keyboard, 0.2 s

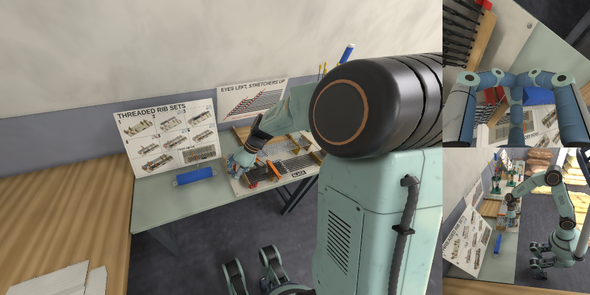R 53 539 370, -38 91 -16, -87 -41 -29, 0, tips 0 -7 133, 6 4 134, -6 4 134. Base. Head -18 45. Camera 586, 0 71 71, 100 0 0

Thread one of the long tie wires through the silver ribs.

> d1 s4
